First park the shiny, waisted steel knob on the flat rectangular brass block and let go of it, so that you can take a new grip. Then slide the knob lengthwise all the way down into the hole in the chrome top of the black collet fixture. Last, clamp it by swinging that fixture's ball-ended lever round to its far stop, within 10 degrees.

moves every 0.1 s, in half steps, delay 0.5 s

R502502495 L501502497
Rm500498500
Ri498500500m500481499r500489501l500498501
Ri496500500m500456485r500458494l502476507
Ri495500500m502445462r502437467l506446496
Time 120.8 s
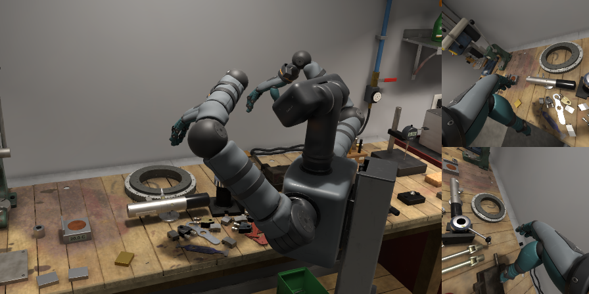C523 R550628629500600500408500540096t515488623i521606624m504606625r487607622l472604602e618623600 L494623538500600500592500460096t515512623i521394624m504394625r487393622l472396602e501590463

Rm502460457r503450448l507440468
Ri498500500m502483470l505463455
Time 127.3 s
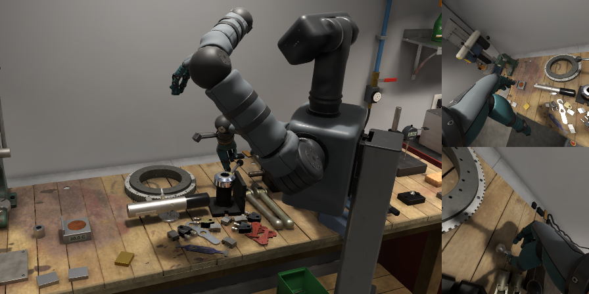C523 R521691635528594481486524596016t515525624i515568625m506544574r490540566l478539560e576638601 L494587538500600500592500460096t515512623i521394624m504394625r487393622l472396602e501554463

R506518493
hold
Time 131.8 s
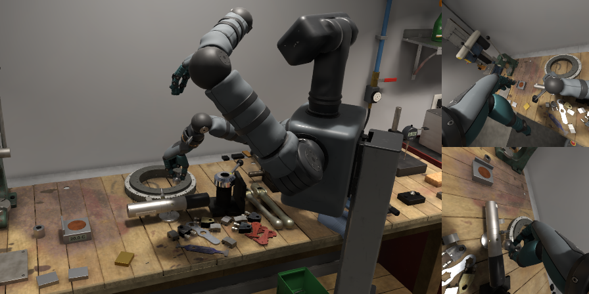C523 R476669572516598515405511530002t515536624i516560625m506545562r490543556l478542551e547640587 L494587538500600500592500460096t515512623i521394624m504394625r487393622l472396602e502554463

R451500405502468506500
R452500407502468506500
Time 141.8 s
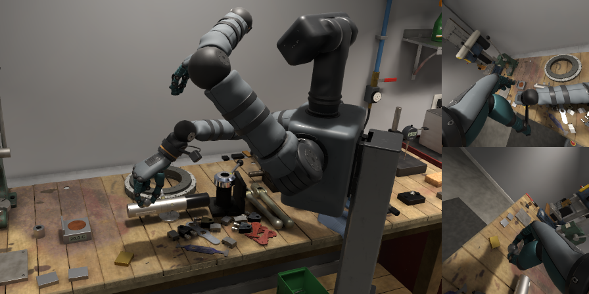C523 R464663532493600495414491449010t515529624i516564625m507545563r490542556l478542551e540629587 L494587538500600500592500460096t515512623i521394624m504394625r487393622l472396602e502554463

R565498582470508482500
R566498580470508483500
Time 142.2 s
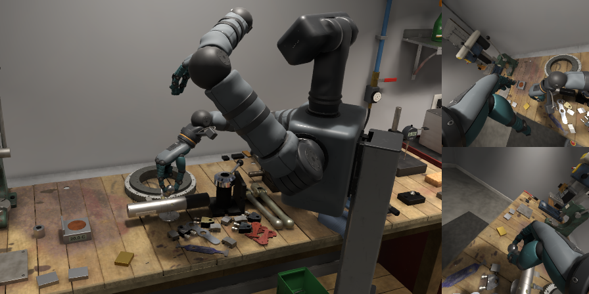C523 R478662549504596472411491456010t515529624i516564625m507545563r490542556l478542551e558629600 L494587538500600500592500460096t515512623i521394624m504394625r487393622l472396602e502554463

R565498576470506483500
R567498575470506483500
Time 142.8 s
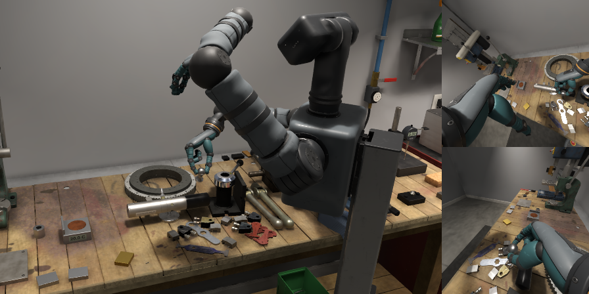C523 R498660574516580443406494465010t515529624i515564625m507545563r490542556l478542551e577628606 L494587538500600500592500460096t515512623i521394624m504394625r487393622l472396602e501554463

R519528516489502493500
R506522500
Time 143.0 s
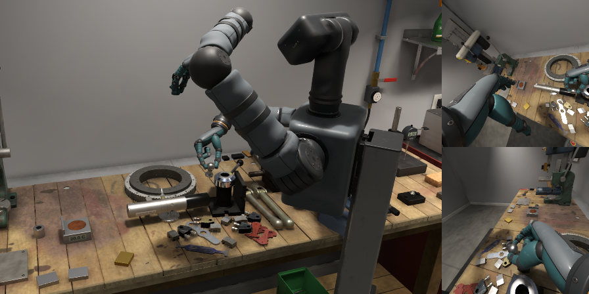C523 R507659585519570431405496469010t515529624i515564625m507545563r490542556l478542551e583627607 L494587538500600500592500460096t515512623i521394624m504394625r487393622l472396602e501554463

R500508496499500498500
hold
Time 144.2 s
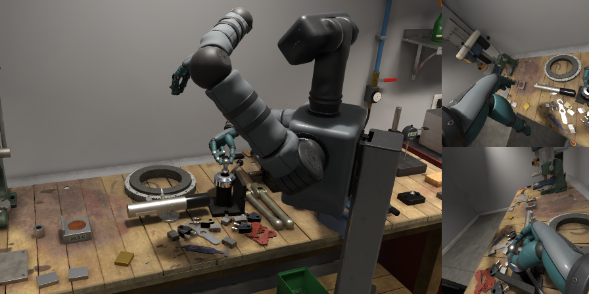C523 R516662595523556420404500473010t515529624i515564625m507545563r490542556l478542551e582628607 L494587538500600500592500460096t515512623i521394624m504394625r487393622l472396602e501554463

R503516497
R503516497
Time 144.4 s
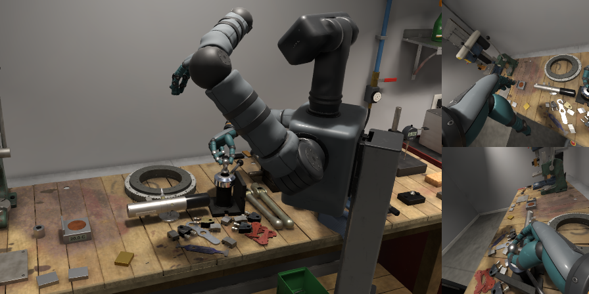C523 R516662595523556420404500473010t515529624i515564625m507545563r490542556l478542551e582628607 L494587538500600500592500460096t515512623i521394624m504394625r487393622l472396602e501554463

R500520496
R500524496
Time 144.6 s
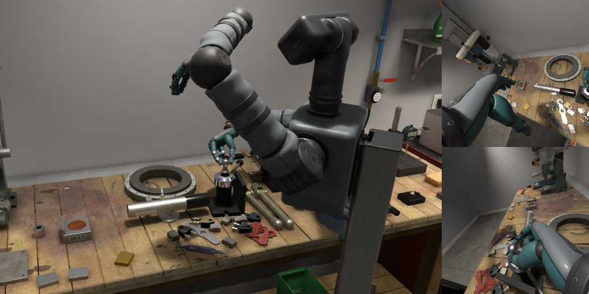C523 R516663595523556420404500473010t515529624i515564625m507545563r490542556l478542551e582628607 L494587538500600500592500460096t515512623i521394624m504394625r487393622l472396602e501554463

R502524495
R502524495
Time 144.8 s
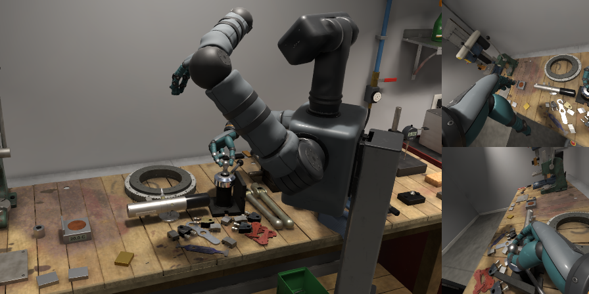C523 R516664595523556420404500473010t515529624i515564625m507545563r490542556l478542551e582628607 L494587538500600500592500460096t515512623i521394624m504394625r487393622l472396602e501554463

R501516497
hold
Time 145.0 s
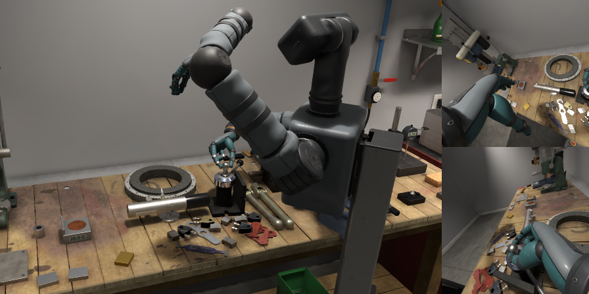C523 R516667595523556420404500473010t515529624i515564625m507545563r490542556l478542551e581630606 L494587538500600500592500460096t515512623i521394624m504394625r487393622l472396602e501554463

hold
Rt501515496i502486496r500501500
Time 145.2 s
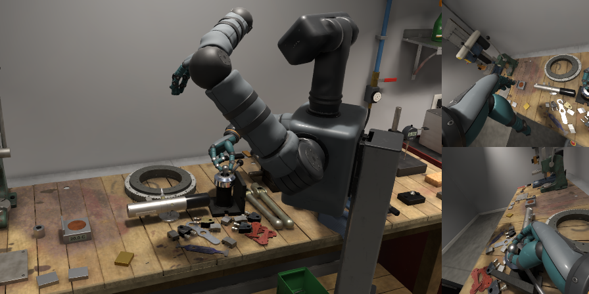C523 R516669595523556420404500473010t515529624i515564625m507545563r490542556l478542551e581631606 L494587538500600500592500460096t515512623i521394624m504394625r487393622l472396602e501554463

Rt500505499i500495499r500501500
Rt500499500i500501500r500499500
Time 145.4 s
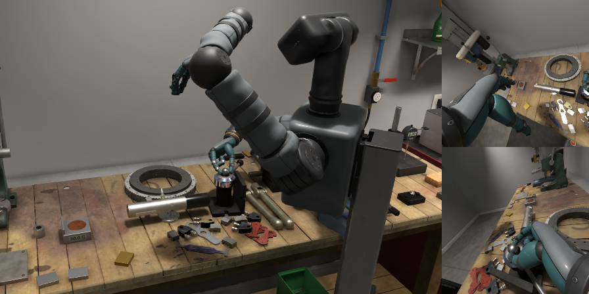C523 R516671595523556420404500473010t515529624i515564625m507545563r490542556l478542551e580631605 L494587538500600500592500460096t515512623i521394624m504394625r487393622l472396602e501554463

Rt500499500i500501500r500499500
Rt500498500i500502500
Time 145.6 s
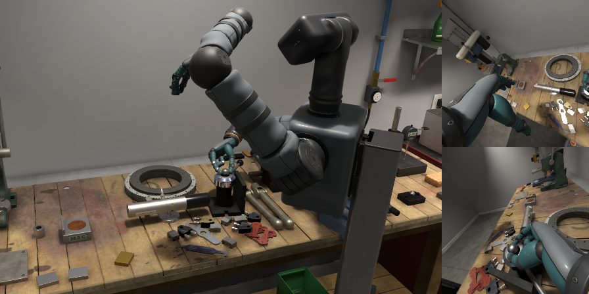C523 R516671595523556420404500473010t516529624i515564625m507545563r490542556l478542551e580632605 L494587538500600500592500460096t515512623i521394624m504394625r487393622l472396602e501554463

Rt500498500i500502500
Rt500496500i500504500
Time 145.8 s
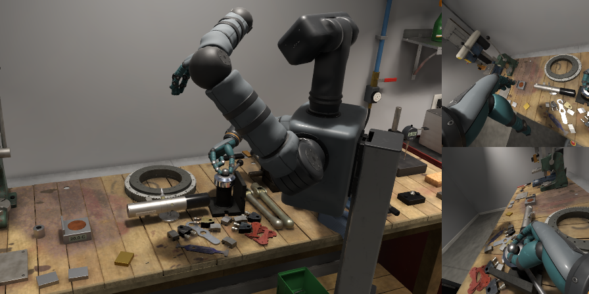C523 R516671595523556420404500473011t516529624i515564625m507545563r490543556l478542551e580632605 L494587538500600500592500460096t515512623i521394624m504394625r487393622l472396602e501554463

hold
Ri500503500
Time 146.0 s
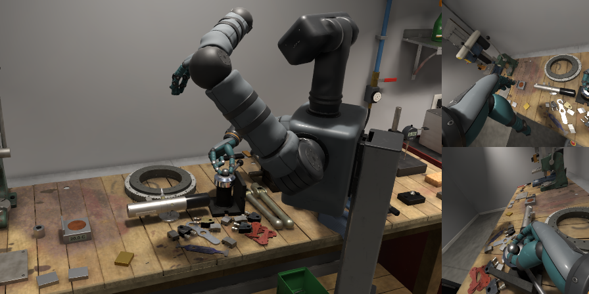C523 R516671595523556420404500473013t516527624i515566625m507545563r490542556l478542551e580632605 L494587538500600500592500460096t515512623i521394624m504394625r487393622l472396602e501554463

hold
hold
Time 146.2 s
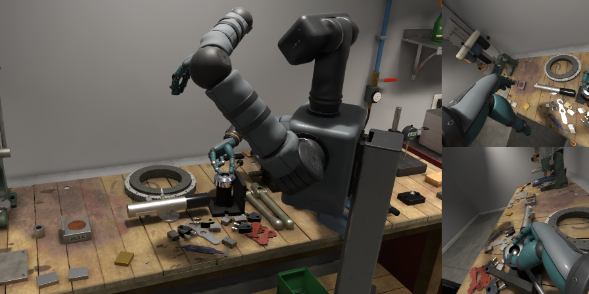C523 R516671595523556420404500473013t516527624i515566625m507545563r490542556l478542551e580632605 L494587538500600500592500460096t515512623i521394624m504394625r487393622l472396602e501554463

hold
hold
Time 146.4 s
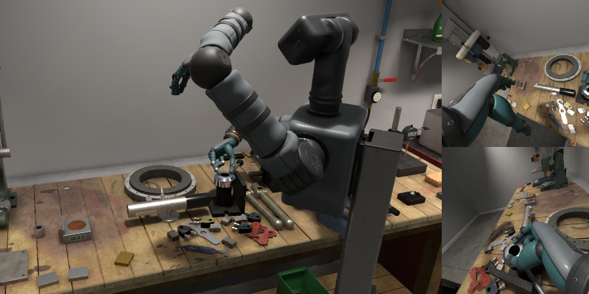C523 R516671595523556420404500473018t516524624i515569625m507545563r490542556l478542551e580632605 L494587538500600500592500460096t515512623i521394624m504394625r487393622l472396602e501554463

hold
hold
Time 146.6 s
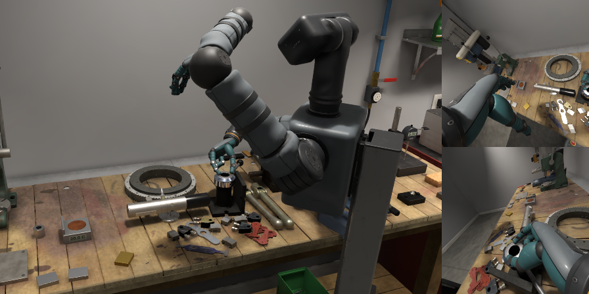C523 R516671595523556420404500473019t516524624i515570625m507545563r490542556l478542551e580632605 L494587538500600500592500460096t515512623i521394624m504394625r487393622l472396602e501554463

hold
hold
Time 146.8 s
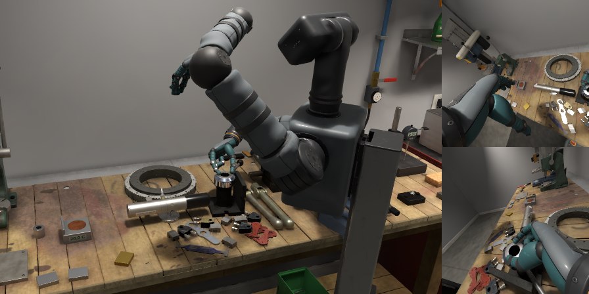C523 R516671595523556420404500473019t516523624i515570625m507545563r490542556l478542551e580632605 L494587538500600500592500460096t515512623i521394624m504394625r487393622l472396602e501554463

hold
hold
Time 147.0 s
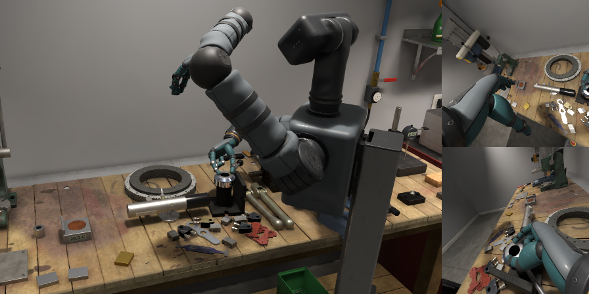C523 R516671595523556420404500473019t516523624i515570625m507545563r490542556l478542551e580632605 L494587538500600500592500460096t515512623i521394624m504394625r487393622l472396602e501554463

Ri501500500
Ri500499500
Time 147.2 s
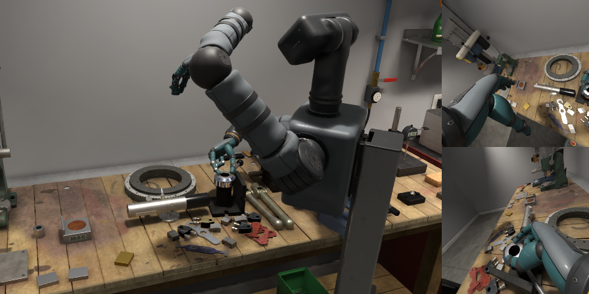C523 R516671595523556420404500473019t516523624i515570625m507545563r490542556l478542551e580632605 L494587538500600500592500460096t515512623i521394624m504394625r487393622l472396602e501554463

R500492496502500499500t500495500i500504500m500499504r500499502l500500502
R503468497504502499500t499495500i499505500m500498507r500499506l500499503
R505454502508506499500m499498507r500499505l501498506
R511464513519512499500m499500506l500499504
R517480521527516498500m500501504r500500502
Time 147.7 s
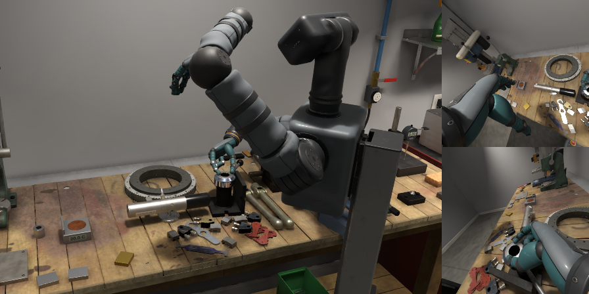C523 R516671595523556420404500473019t516523624i516570625m507545563r490542556l478542551e580632605 L494587538500600500592500460096t515512623i521394624m504394625r487393622l472396602e501554463

R520492525529520498500r500500502l500500502
R518498525529522498500m500500502r500500502
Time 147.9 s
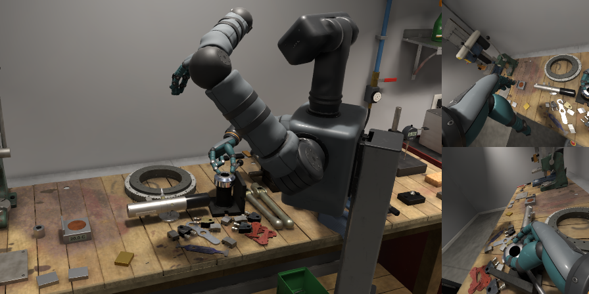C523 R516670595523556421404500473022t516521624i516572625m507544565r490541557l478542552e580631605 L494587538500600500592500460096t515512623i521394624m504394625r487393622l472396602e501554463

R518502525531520497500r500500502
R520502525531520497500r500500502l500500501
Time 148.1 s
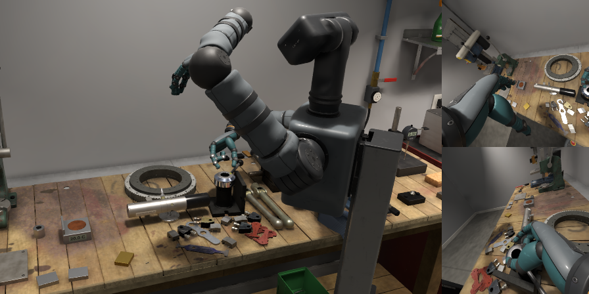C523 R517664597519562424403503477025t515519624i515575625m506543571r490541561l478540556e587626607 L494587538500600500592500460096t515512623i521394624m504394625r487393622l472396602e501554463

R520502525530520499500r500500502
R520502525530520499500
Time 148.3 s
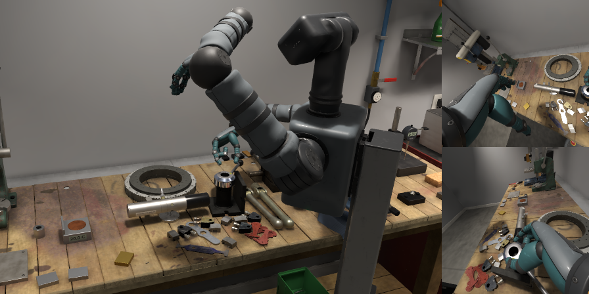C523 R518663599516568428402505483026t515519624i515575625m506544573r490541562l478540556e590624608 L494587538500600500592500460096t515512623i521394624m504394625r487393622l472396602e501554463

R518502525531520497500l501499501
R518502525531520497500
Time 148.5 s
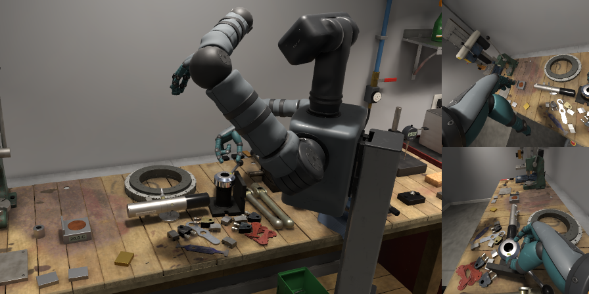C523 R521663604510578438401508494026t515518624i515575625m506543574r490541564l478540558e598617609 L494587538500600500592500460096t515512623i521394624m504394625r487393622l472396602e501554463

R518502525531520497500
R518504525531520497500
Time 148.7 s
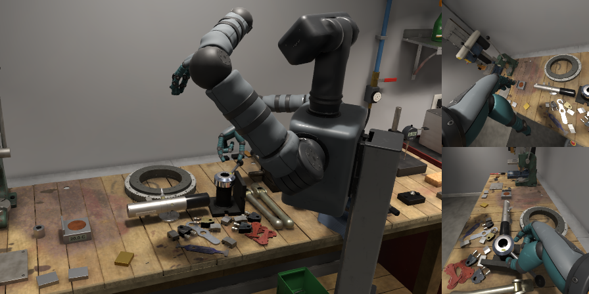C523 R522664607506584447400509503026t515518624i515575625m506543574r490541565l478540558e603611608 L494587538500600500592500460096t515512623i521394624m504394625r487393622l472396602e501554463

R518504525531520497500
R520504525531520497500e517472489
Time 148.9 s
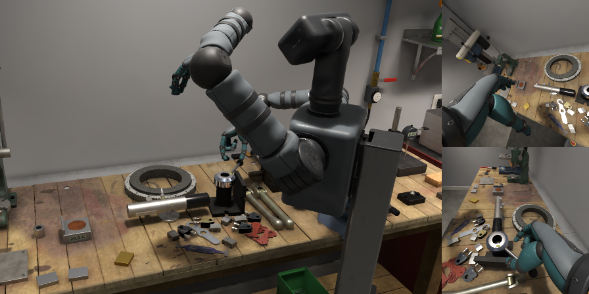C523 R524664611503590456401509511026t515518624i515575625m506543574r490541566l478540559e607605608 L494587538500600500592500460096t515512623i521394624m504394625r487393622l472396602e501554463

R518504525531520497500e512476491
R515504522527518498500
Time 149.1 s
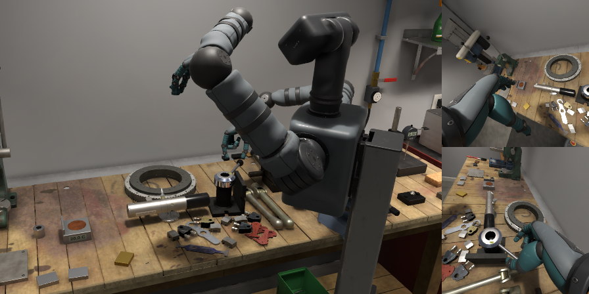C523 R526665613501593464402508518026t515518624i515575625m506543574r490541566l479539559e609603607 L494587538500600500592500460096t515512623i521394624m504394625r487393622l472396602e501554463

R511510513519514499500
R505510507513508499500
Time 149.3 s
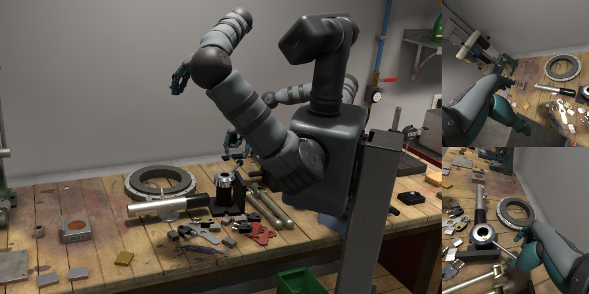C523 R527665617500597476404507526026t515518624i515575625m506543574r490541566l479539559e611598606 L494587538500600500592500460096t515512623i521394624m504394625r487393622l472396602e501554463

R503506503
hold
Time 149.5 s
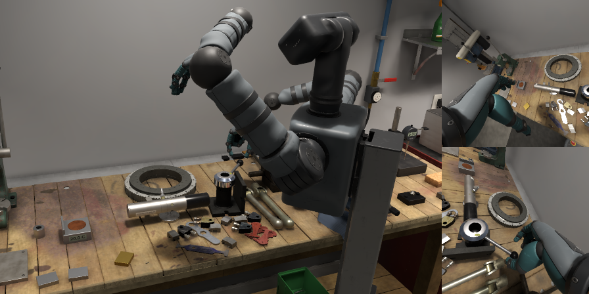C523 R529665620500599487406504534026t515518624i515575625m506543574r490541566l479539559e613594605 L494587538500600500592500460096t515512623i521394624m504394625r487393622l472396602e501554463

hold
R500518496
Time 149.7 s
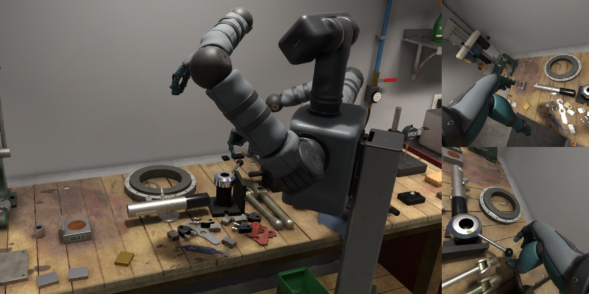C523 R531666623499600498409500541026t515518624i515575625m506543574r490541566l479539559e613591604 L494587538500600500592500460096t515512623i521394624m504394625r487393622l472396602e501554463

R500536496
R501540497
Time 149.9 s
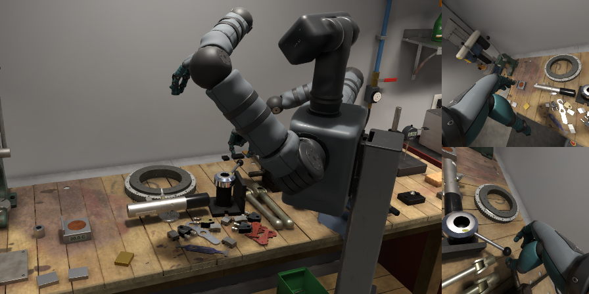C523 R531667624500600500409500542026t515518624i515575625m506543574r490541566l479539559e613592604 L494587538500600500592500460096t515512623i521394624m504394625r487393622l472396602e501554463

R502534499
R503520497
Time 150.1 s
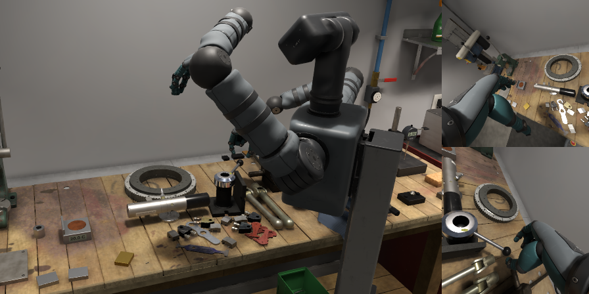C523 R531667624500600500409500542026t515518624i515575625m506543574r490541566l479539559e613592604 L494587538500600500592500460096t515512623i521394624m504394625r487393622l472396602e501554463

R502508495
hold
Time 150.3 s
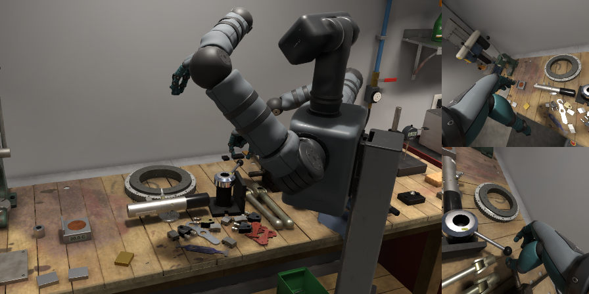C523 R531671624500600500409500542026t515518624i515575625m506543574r490541566l479539559e613594605 L494587538500600500592500460096t515512623i521394624m504394625r487393622l472396602e501554463

Rt500503500i500497500
Rt500505500i500495500
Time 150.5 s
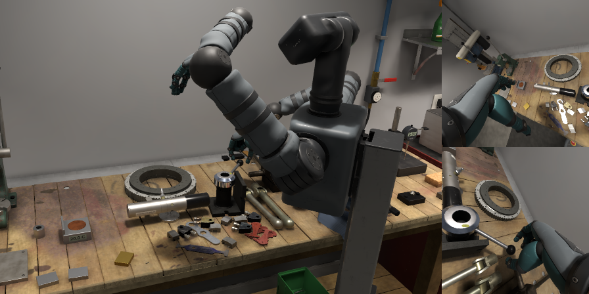C523 R531674625500600500409500542026t515518624i515575625m506543574r490541566l479539559e612596605 L494587538500600500592500460096t515512623i521394624m504394625r487393622l472396602e501554463

Rt500505500
Rt500504500i500495500
